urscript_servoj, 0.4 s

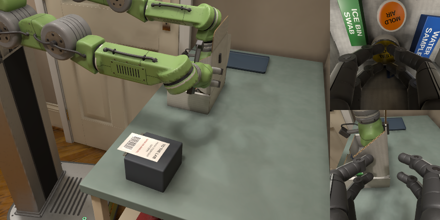R joints 16 11 65 13 100 -108 33, 635 -124 165, 26 87 -42, 96 -28 0, 39, tips 18 -26 146, 18 30 147, -18 29 147, -18 -30 147. L joints -18 35 36 18 31 -101 -57, 651 17 41, 9 -2 -100, 28 96 0, 2, tips 18 9 146, 18 -9 146, -18 -10 147, -18 10 146. Torso joints 751. Base. Camera 621 -979 597, -11 83 -55, 99 13 0
servoj([0.2850, 0.1959, 1.1290, 0.2215, 1.7423, -1.8890, 0.5784]) # right
rq_move(175) # right
set_thumb([0.018, -0.026, 0.146]) # right
set_index([0.018, 0.030, 0.147]) # right
set_middle([-0.018, 0.029, 0.147]) # right
set_ring([-0.018, -0.030, 0.147]) # right
servoj([-0.3076, 0.6123, 0.6350, 0.3177, 0.5419, -1.7653, -0.9995]) # left
rq_move(250) # left
set_thumb([0.018, 0.009, 0.146]) # left
set_index([0.018, -0.009, 0.146]) # left
set_middle([-0.018, -0.010, 0.147]) # left
set_ring([-0.018, 0.010, 0.146]) # left
set_torso([0.751])
set_base([0.000, 0.000, 0.0000])

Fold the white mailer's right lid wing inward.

servoj([0.2338, 0.1511, 1.1599, 0.2462, 1.7207, -1.8429, 0.5852]) # right
rq_move(161) # right
set_thumb([0.018, -0.033, 0.147]) # right
set_middle([-0.018, 0.030, 0.147]) # right
servoj([-0.3064, 0.6082, 0.6214, 0.3225, 0.5344, -1.7449, -1.0103]) # left
rq_move(239) # left
set_thumb([0.018, 0.012, 0.147]) # left
set_index([0.018, -0.011, 0.148]) # left
set_base([0.000, 0.000, -0.0001])
